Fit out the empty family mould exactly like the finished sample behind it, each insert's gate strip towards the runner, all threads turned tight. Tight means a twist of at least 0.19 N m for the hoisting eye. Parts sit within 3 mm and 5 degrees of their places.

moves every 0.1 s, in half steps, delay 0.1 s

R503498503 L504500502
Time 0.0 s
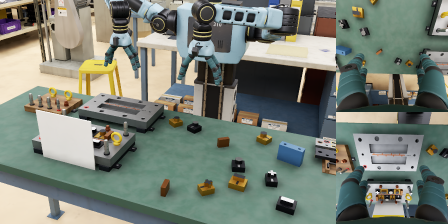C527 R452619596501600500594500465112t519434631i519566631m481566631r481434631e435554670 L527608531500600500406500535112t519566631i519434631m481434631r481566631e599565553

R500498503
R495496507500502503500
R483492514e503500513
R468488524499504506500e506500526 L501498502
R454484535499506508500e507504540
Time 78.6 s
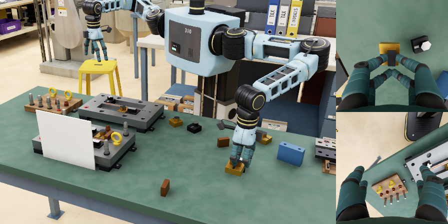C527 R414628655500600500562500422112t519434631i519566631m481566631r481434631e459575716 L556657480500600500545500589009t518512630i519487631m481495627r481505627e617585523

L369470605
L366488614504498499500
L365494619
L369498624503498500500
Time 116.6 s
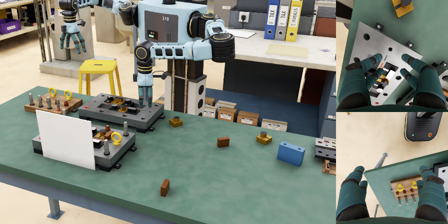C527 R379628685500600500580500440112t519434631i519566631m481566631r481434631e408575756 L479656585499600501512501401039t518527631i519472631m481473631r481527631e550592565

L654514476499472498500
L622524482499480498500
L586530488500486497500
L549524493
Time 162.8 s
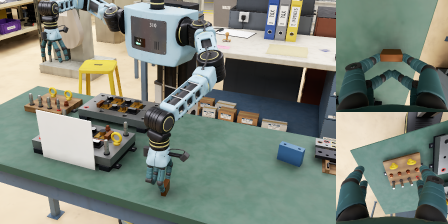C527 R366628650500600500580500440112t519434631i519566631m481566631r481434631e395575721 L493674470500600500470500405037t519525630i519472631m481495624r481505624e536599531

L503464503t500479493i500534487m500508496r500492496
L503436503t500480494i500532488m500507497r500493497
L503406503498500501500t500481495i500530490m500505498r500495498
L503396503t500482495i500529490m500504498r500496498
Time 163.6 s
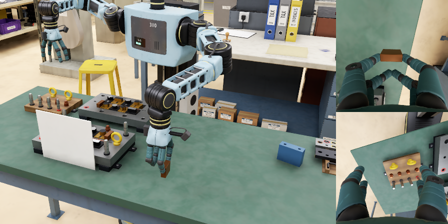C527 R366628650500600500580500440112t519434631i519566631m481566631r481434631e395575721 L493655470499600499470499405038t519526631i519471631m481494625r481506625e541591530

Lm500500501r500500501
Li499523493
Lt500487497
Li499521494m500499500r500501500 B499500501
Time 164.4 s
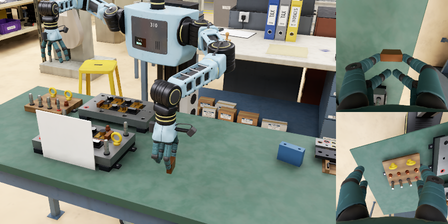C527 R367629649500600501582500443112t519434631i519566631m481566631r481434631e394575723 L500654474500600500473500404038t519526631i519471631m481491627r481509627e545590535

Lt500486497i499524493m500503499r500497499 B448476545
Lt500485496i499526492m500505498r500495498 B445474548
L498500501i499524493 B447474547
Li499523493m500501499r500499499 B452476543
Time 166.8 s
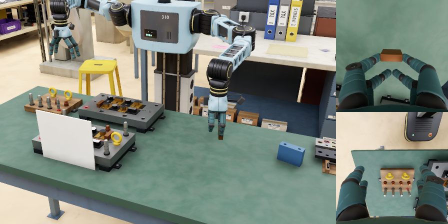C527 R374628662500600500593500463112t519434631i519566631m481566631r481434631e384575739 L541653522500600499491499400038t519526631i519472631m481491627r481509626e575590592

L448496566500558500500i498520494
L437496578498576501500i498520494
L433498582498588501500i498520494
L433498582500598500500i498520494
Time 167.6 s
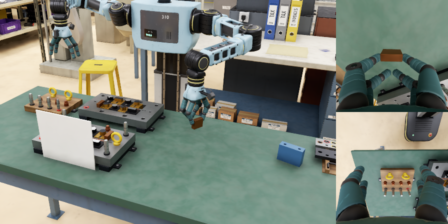C527 R374628662500600500593500463112t519434631i519566631m481566631r481434631e384575739 L523653544499600498418498442038t519526631i519472631m481491627r481509627e581590595

L442498571501608502500i497521494e495496497
L444498570501610502500t500488497i497520494m500499500r500501500e491494495
L444498570501610502500i497520494
L444498570501610502500i497519494
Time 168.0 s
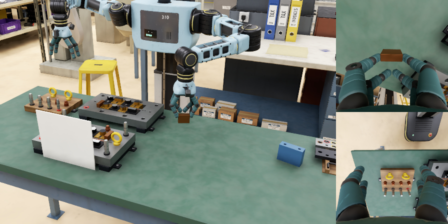C527 R374628662500600500593500463112t519434631i519566631m481566631r481434631e384575739 L513653555498600499400498499038t519526631i519472631m481491627r481509627e580590594

L445498569501608502500i497519494
L445498569503608503500i497520494
L442498568503608503500t500487497i497521494m500501500r500499500
L442498568501608502500i497521494
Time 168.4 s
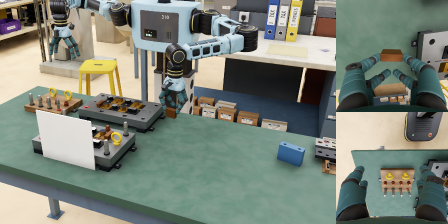C527 R374628663500600500593500463112t519434631i519566631m481566631r481434631e384575739 L504653566498600502417497556038t519526631i519472631m481490627r481510627e577590593

L441496570501606502500i497521494e460496483
L440496572501606502500i497521494e452496483
L437496575503604500500t500488497i497520494m500499500r500501500e449496482
L436498579503602500500i497520495e438498481
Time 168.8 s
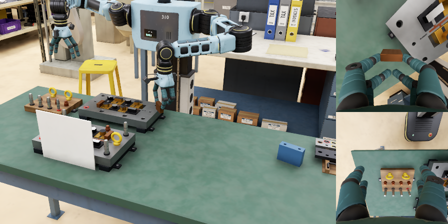C527 R374628662500600500593500463112t519434631i519566631m481566631r481434631e384575739 L494653577499600503463496593038t519526631i519472631m481491627r481509627e571590590

Re499502498 L434500580503596500500i497519495
L433498582501590502500i497519495
L436498576501578502500i497520494
L447500565501558502500i497521494m500501500r500499500
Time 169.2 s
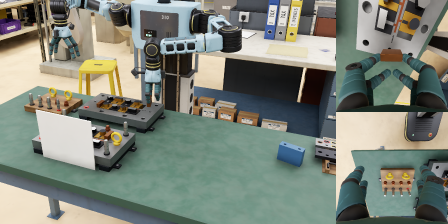C527 R374628662500600500593500463112t519434631i519566631m481566631r481434631e384576739 L484653589501600504515495599038t519526631i519471631m481490627r481510627e560589587

L464500548501538502500t500487497i497521494
L482498528501520502500i496521494
L493498514501510502500i496521494
Lt500488497i496520494m500499500r500501500
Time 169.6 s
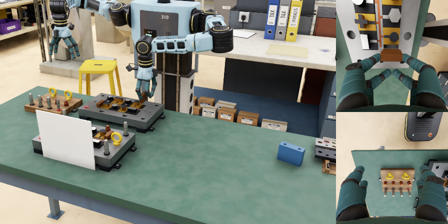C527 R374629663500600500593500463112t519434631i519566631m481566631r481434631e384575739 L477653597502600504536495593038t519526631i519472631m481491627r481509627e552589586

Li496520495
Li496519495r500502501
Li496519495
L503502500i496520494r500500501
L503506500500498503500i496520494r500499500
L503510500i496520494
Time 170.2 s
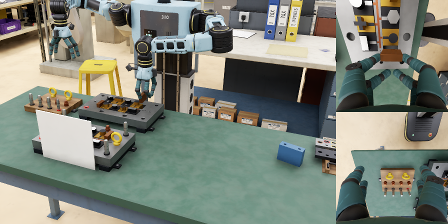C527 R374629663500600500593500463112t519434631i519566631m481566631r481434631e384575739 L477653597502600505537495593038t519526631i519471631m481490627r481510627e552590586

L501512502i496520494
L501514502i496520494
L501514502500500503500i496520494
L503514500i496520495
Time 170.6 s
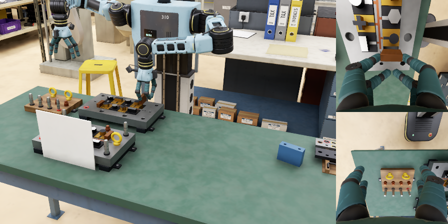C527 R374628663500600500593500463112t519434631i519566631m481566631r481434631e384575739 L477656597501600505537495593038t519526631i519471631m481490627r481510627e552591586

L504512502501500504500i496520495
L504512502i496519495r500501500
L503512500i496519495
L503512500i496519495
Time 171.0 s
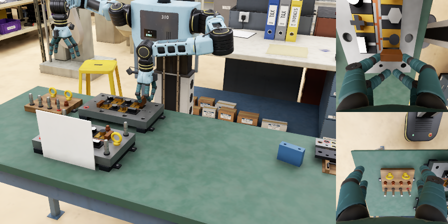C527 R374628663500600500593500463112t519434631i519566631m481566631r481434631e384575739 L477658597500600505537495593038t519526631i519471631m481490627r481510627e553592586

L501512502i496520494
L500508503i495520494
Li495520494
L500502503i495520494r500499499
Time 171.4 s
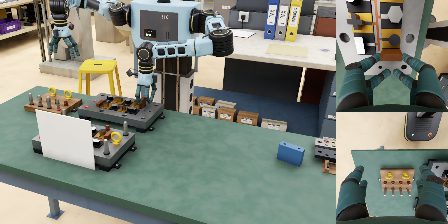C527 R374628663500600500593500463112t519434631i519566631m481566631r481434631e384575739 L477660597500600505537495593038t519526631i519471631m481490627r481510627e552593586

L501502502i495520494
L500502500i495520494
L502502499i495521494m500501500
L503504500497500503500i495521494
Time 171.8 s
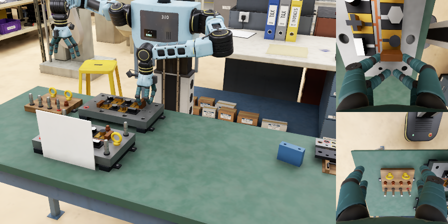C527 R374628663500600500593500463112t519434631i519566631m481566631r481434631e384575739 L476661597499600505537495593038t519526631i519471631m481490627r481509626e552593587

L504506502494498502500i495521494
L504508505491498505500i495521494
L504510505493500504500i495520494
L505512503i495520494
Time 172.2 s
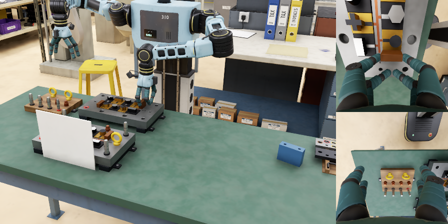C527 R374628663500600500593500463112t519434631i519566631m481566631r481434631e384575739 L477662597498600503536498593038t519526631i519472631m481491627r481509626e552594587

L504514502i495520494m500499500
L504514502498500501500i495520494
L501512502t501488497i495520494
L503508503i495520494
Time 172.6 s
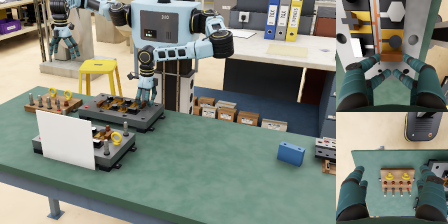C527 R374629663500600500593500463112t519434631i519566631m481566631r481434631e384575739 L477665597498600501536500593038t519526631i519472631m481490627r481509626e553595587

Li495520494
Li495521494m500501500
Li495521494
Li495521494r500499500
Rt500501500i500499500m500499500r500501500 Li497520494
R499498496500496500500t500512500i500488500m500488500r500512500 Lt500494499i498510498r500499500
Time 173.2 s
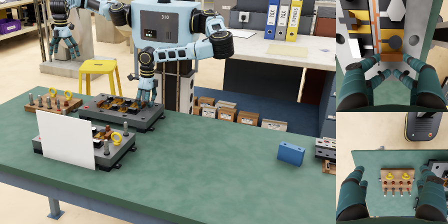C527 R374628663500600500593500463112t519434631i519566631m481566631r481434631e384575739 L477665597497600500536501593038t519526631i519471631m481491627r481509626e553595587

R492498484500488500500 L503500500t500501500i500499500m500499500r500501500
R481498464500470500500t500511500i500489500m500489500r500511500 L503498500t500503500i500498500m500497500r500503500
R469498440500450500500t500511499i500490499m500490499r500510499 L503496500t500505500i500496500m500495501r500505501
R460504424500426500500t500511500i500489500m500489500r500511500 L503482500t500511500i500489500m500481503r500519503
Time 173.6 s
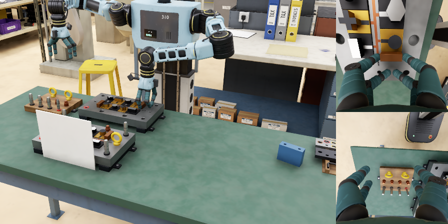C527 R371628658501600500597499475087t519449631i519552631m481552631r481448631e380578734 L477665597497600500536501593044t519529631i519469631m481489627r481511626e553595587

R457510416498408501500t500511500i500489500m500489500r500511500 L503462500t500518499i500479499m500470504r500530504
R459528422500396503500t500512500i500488500m500489500r500511500 L506428501500498500500t499514500i500486500m500472504r500528504
R465548433500388503500t500512500i500489500m500489500r500511500 L510390500500494500500i500494500m500480502r500520502
R474568449498386504500t500512500i500489500m500489500r500511500 L524362498499492498500t499502500i500501500
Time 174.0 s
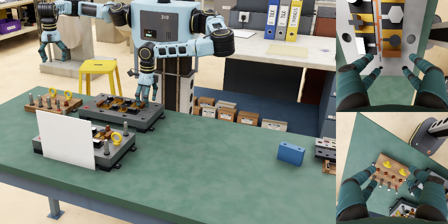C527 R364632645501600501596499528059t519463631i519539631m481540631r481460631e373585721 L477656597497600500535501594076t519545631i519453631m481460631r481539631e554591587

R482584463497386503500t500512500i500488500m500489500r500511500 L543348496500490497500r500505500
R488594476497390503500t500512500i500488500m500488500r500512500 L576360492500488497500m500497500r500503500
R493600485498396501500t500505500i500488500m500488500r500512500 L612386488502486499500
R498592491500414503500t500505500i500494500m500494500r500506500 L644424483500484497500
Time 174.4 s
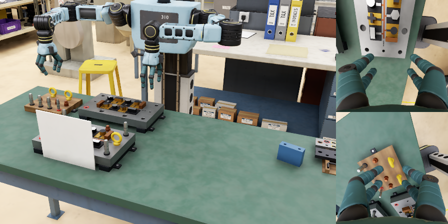C527 R361645640501600501568499574035t519476631i519528632m481529632r481471632e372589716 L484636596497600499530501595074t518545631i519455631m481456632r481544631e560584587

R500576497500438503500t500503500i500494500m500494500r500506500 L664458479502484496500
R502552499498462504500t500505499i500495498m500495498r500505498 L673482477502482496500
R501528502498480501500t500510497i500486496m500486496r500514496 L677494479502482496500
Rt500501500i500499500m500498500r500502500 L677498479502482496500
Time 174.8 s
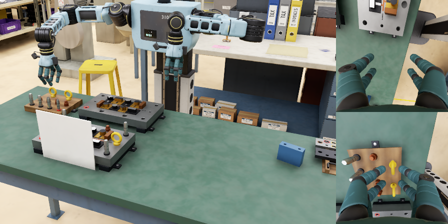C527 R361656639500600501539499592023t519481631i519520631m481521631r481479631e372592714 L509629592497600499522501598074t518545631i519455631m481455632r481544631e583582596

Rt500498501 L678500480502484496500
L678500480501484494500
L677500479501484494500
Rt500499500 L672500480501486494500
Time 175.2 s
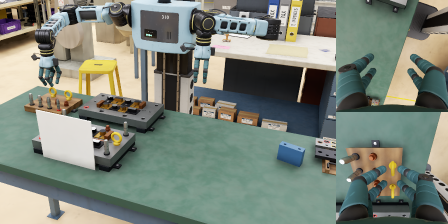C527 R361657639500600500537500593022t519481631i519519631m481519631r481481631e372592714 L537629588498600500513501599074t518545631i519455631m481455632r481544631e605586616

Re500502497 L667500482502488496500e549520623
L645500484500490497500
L615500488
L575500493
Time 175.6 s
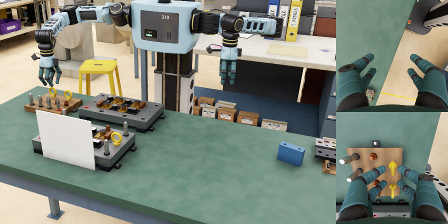C527 R361657639500600500537500593024t519480631i519520631m481520631r481480631e372592714 L564629585499600500506500600074t518545631i519455631m481455632r481544631e615589640

L540500498500498497500
hold
L506500501
hold
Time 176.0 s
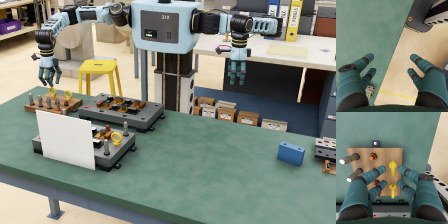C527 R361657639500600500537500593024t519480631i519520631m481520631r481480631e372592714 L569629584500600500505500600074t518545631i519455631m481455632r481544631e616589643

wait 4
R498500501
hold
hold
hold
R503512503498500501500
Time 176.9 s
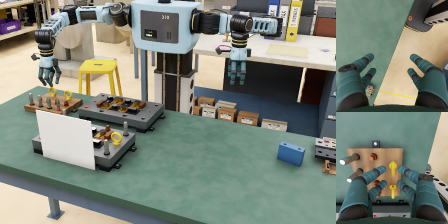C527 R361657639500600500537500593024t519480631i519520631m481520631r481480631e372592714 L569629584500600500505500600074t518545631i519455631m481455632r481544631e616589642

R504528505
R505544506
R504552505
R502548506
